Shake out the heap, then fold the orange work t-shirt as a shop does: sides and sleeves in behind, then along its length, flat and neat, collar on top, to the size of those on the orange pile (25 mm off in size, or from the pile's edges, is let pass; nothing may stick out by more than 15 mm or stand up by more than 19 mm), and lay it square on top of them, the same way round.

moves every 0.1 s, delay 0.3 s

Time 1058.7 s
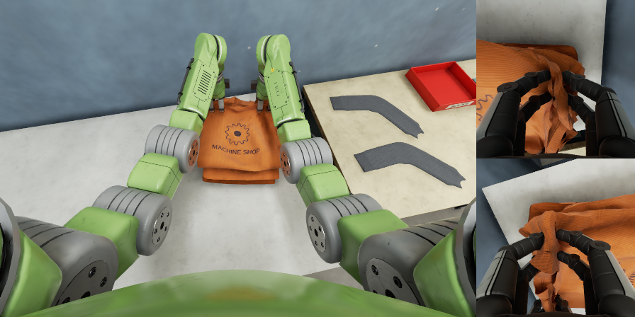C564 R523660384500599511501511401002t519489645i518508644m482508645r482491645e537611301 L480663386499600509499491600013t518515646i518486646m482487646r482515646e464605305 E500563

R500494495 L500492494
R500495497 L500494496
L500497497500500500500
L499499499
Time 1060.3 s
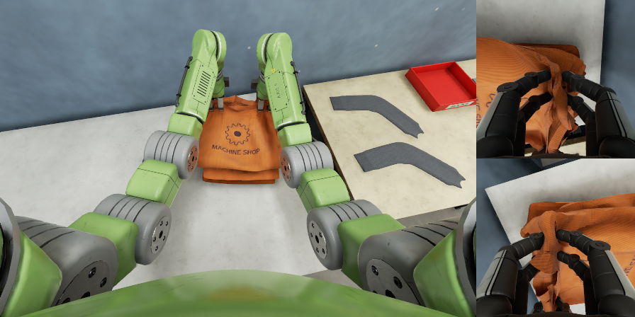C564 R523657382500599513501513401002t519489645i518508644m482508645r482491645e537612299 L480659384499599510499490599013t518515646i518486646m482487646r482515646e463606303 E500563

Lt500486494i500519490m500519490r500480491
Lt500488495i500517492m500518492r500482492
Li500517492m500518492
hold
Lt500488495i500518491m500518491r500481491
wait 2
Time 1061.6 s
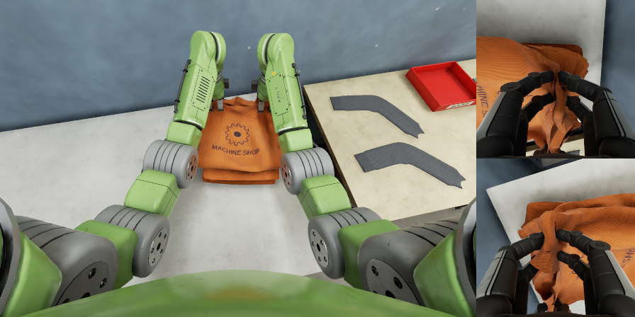C564 R523653377500599515501515401002t519489645i518508644m482508645r482491645e538614296 L480654379499599513499487599002t518509645i518492645m482493645r482510645e463609297 E500563

R500482479502500500500 L500481476503500500500t500487494
R500482478503500500500 L500481476503500500500
R500482477504500500500 L500481476503500500500
R500482476504500500500 L501481476503500500500
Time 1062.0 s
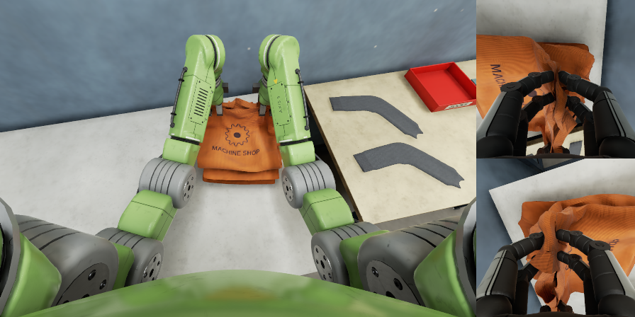C564 R523647369500598518501518402002t519489645i518508644m482508645r482491645e538617290 L480647369500598518499482598002t518509645i518492645m482493645r482510645e462612288 E500563

R500482476503500499500 L501481476503500500500r500480491
R500483478503500499500 L500483478503500501500
R500489487 L500489487502500501500
L500496495
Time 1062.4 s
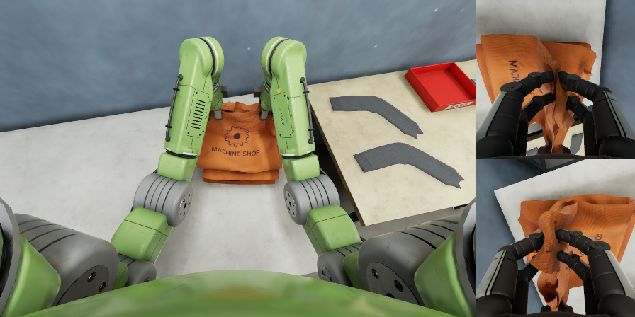C564 R523640360500597524501524403002t519489645i518508644m482508645r482491645e539618281 L480639360500597524499476597002t518509645i518492645m482493645r482510645e461613280 E500563

R500500500
R500500500
hold
hold
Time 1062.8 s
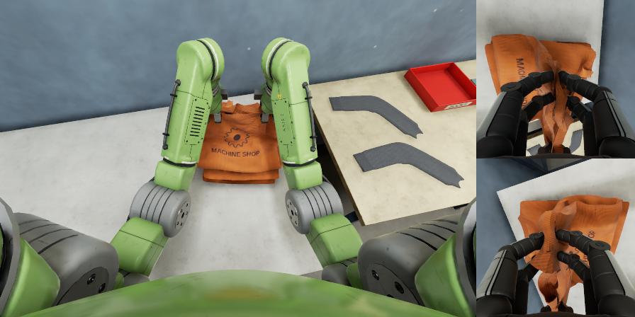C564 R523636356500596527501527404002t519489645i518508644m482508645r482491645e540617277 L480636356499597526499474597002t518509645i518492645m482493645r482509645e460612275 E500563

hold
hold
R500500499 L500500499
Le499497499
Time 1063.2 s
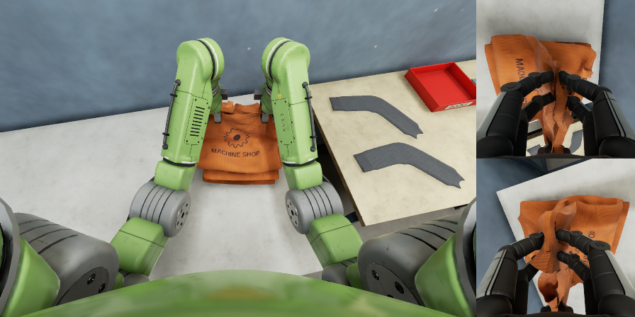C564 R523636356500596526501526404002t519489645i518508644m482508645r482491645e540617277 L480636355499597526499474597002t518509645i518492645m482492645r482509645e460612275 E500563

R500500500e502492495 Le499495498
Re502489494 Le499494497
R500500498e502492495 Le498493496
Re502494496 L500501498e498493496
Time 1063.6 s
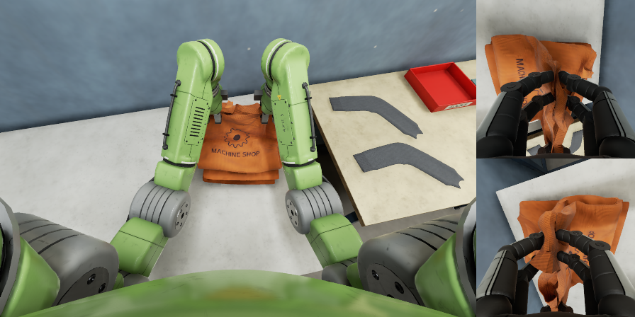C564 R523637356500597526501526403002t519489645i518508644m482508645r482491645e540618277 L480637355499597526500474597002t518509645i518492645m482492645r482509645e460613274 E500563

Re502494497 Le499493498
Re502496498 Le499496498
Re501498499 Le499498499
Re501498499 Le499498500
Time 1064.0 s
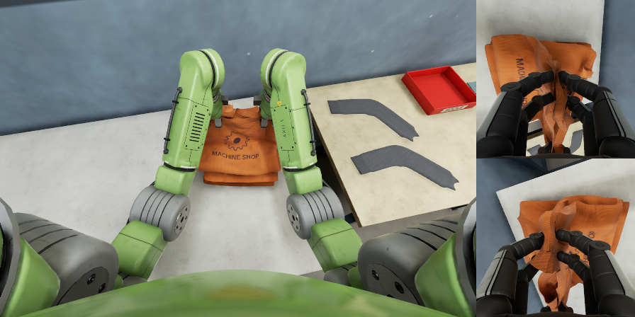C564 R523642356500597526501526403002t519489645i518508644m482508645r482491645e540619275 L480642356499597526500474597002t518509645i518492645m482492645r482509645e459615273 E500563

Re501498500 Le499498500
hold
hold
hold
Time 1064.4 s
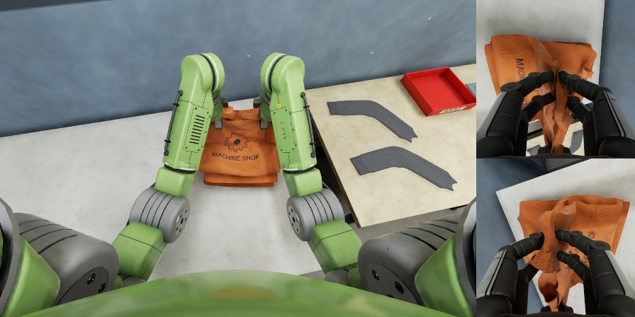C564 R523644356500597526501526403002t519489645i518508644m482508645r482491645e540620273 L480644355499597526499474597002t518509645i518492645m482492645r482509645e459615272 E500563

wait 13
R500506508498500500500 L500506508499500500500
R500513518497500500500 L500513518497500500500
R500517524496500500500 L499518524496500500500
R499517524496500501500 L499518525496500499500
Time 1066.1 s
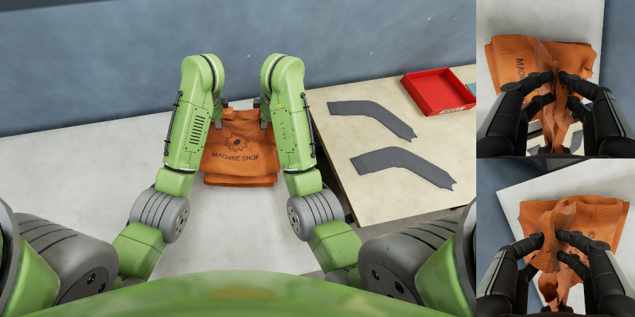C564 R523644356500597526501526403002t519489645i518508644m482508645r482491645e540620273 L480644355499597526500474597002t518509645i518492645m482492645r482509645e459615272 E500563

R499516522496500501500 L500517523496500499500
R500516520497500500500 L500515520497500499500
R500515518498500500500 L500514518498500500500
R500515517498500500500 L499515517498500500500
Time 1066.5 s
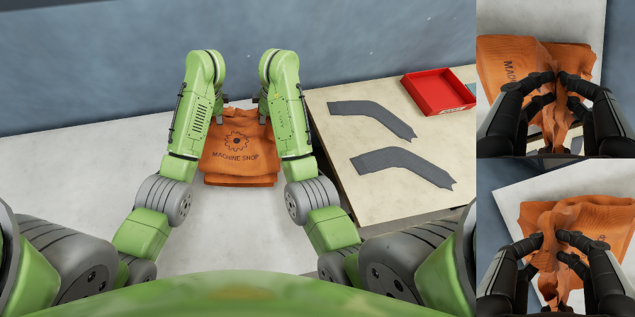C564 R523651365500598520501520402002t519489645i518508644m482508645r482491645e539618282 L480651364499598520499480598002t518509645i518492645m482492645r482509645e461614281 E500563

R500515516 L500515516
R500515516499500500500 L500516516499500500500
R499515515498500501500 L500515515498500500500
R500514514498500500500 L500514513
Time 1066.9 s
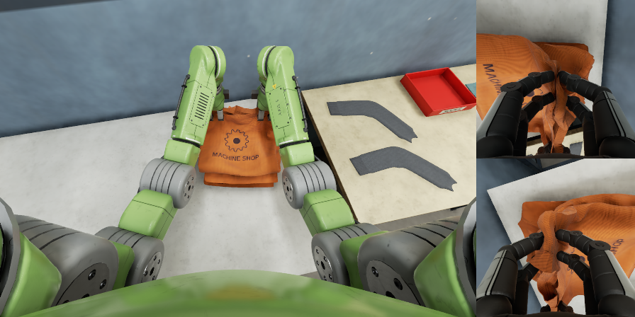C564 R523658373500599515501515401002t519489645i518508644m482508645r482491645e538617290 L480658373500599515500485599002t518509645i518492645m482492645r482509645e462613290 E500563

R500513511499500500500 L499513511499500500500
R500511509 L499512509499500500500
R500511507500500500500 L500510507
R500510505499500500500 L500510505500499500500
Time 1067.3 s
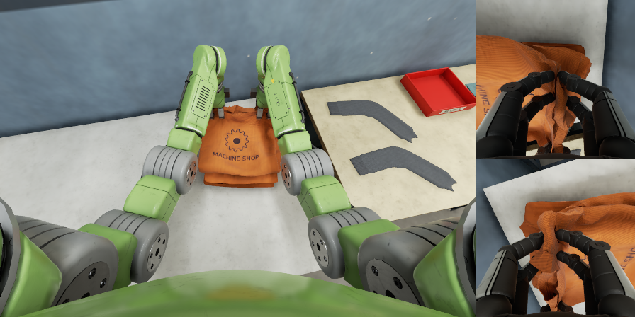C564 R523665380500599512501512401002t519489645i518508644m482508645r482491645e538614297 L480665379500599512500488599002t518509645i518492645m482492645r482509645e463611296 E500563

R500506502 L500506502
L500502500500500500500
hold
hold
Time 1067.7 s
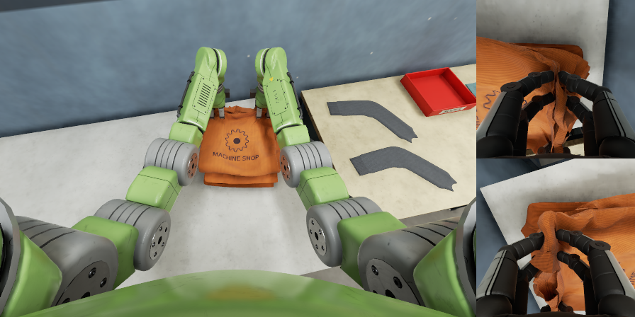C564 R523670383500599511501511401002t519489645i518508644m482508645r482491645e537613300 L480670383499599511499489599002t518509645i518492645m482492645r482509645e463610300 E500563

hold
hold
L499499499
hold
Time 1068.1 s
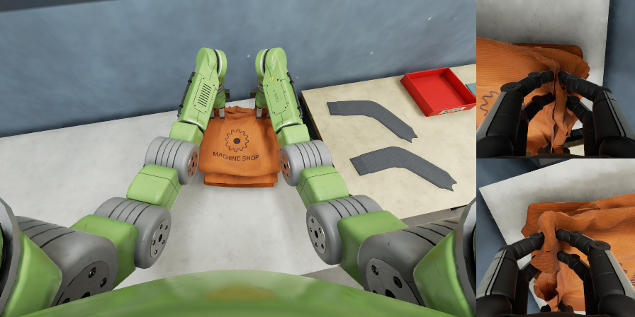C564 R523670383500599511501511401002t519489645i518508644m482508645r482491645e537613301 L480671383499599511499489599002t518509645i518492645m482492645r482509645e463610301 E500563

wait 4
R500499499t500510496i500487494m500486493r500514493
Rt500501499i500499499m500499498r500502498
Rt500493501i500510502m500510501r500491501
R500499499t500491501i500512502m500512502r500488502
Rt500491501i500512502m500511502r500489502
Rt500496501i500506501m500505501r500495501
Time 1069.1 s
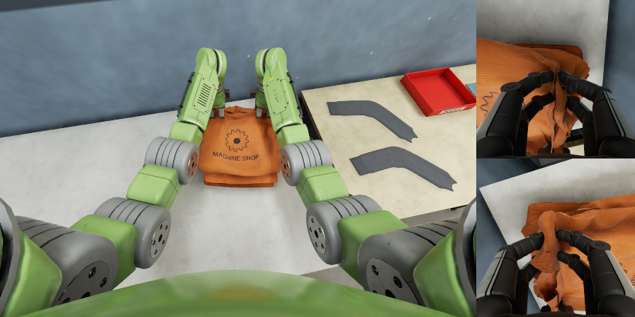C564 R523670384500599511501511401003t519489645i518508645m482509645r482491645e537613301 L480671383499599511499489599002t518509645i518492645m482492645r482509645e463610301 E500563

Ri500502500
Rt500501500
hold
R500499499
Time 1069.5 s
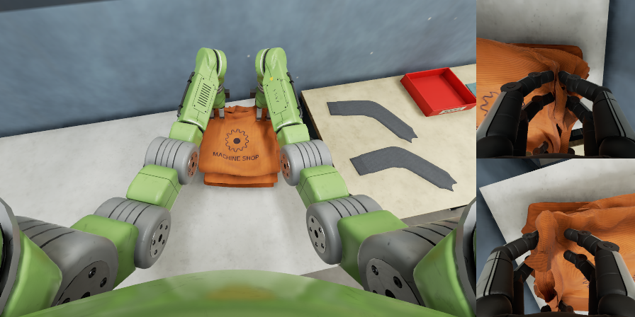C564 R523670384500599511501511401025t519479647i518520647m482520646r482480647e537613301 L480671383499599511499489599002t518509645i518492645m482492645r482509645e463610301 E500563

hold
hold
R500499499
R500499500
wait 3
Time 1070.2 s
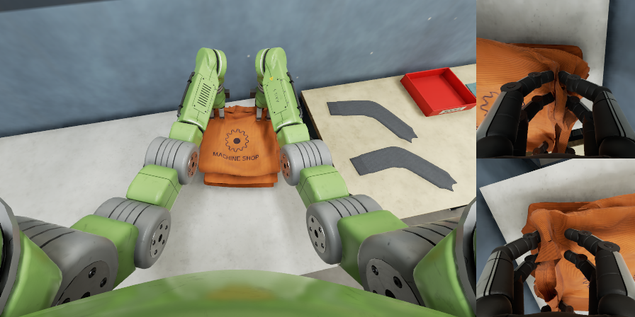C564 R523670384500599511501511401024t519480647i518520646m482520647r482480647e537613301 L480671383499599511499489599002t518509645i518492645m482492645r482509645e463610301 E500563

Rt500505500i500496500m500496500r500505500
R500500499i500495500m500495500
Rt500505500m500495500r500505500
Rt500505500i500495500m500495500r500505500
Rt500505500i500495500m500495500r500505500
